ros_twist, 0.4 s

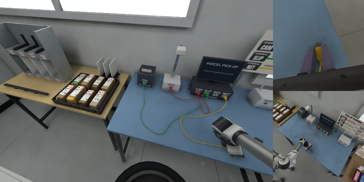R 572 -414 26, -4 -68 -73, -100 7 0, 14. Base. Camera 249 24 626, 69 21 -69, 29 -96 0

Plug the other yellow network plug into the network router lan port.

twist: {linear: {x: 0.005, y: -0.002, z: 0.002}, angular: {x: 0.02, y: 0.17, z: 0.00}}
gripper: {position: 0.011}
cmd_vel: {linear: {x: 0.000, y: 0.000}, angular: {z: 0.000}}
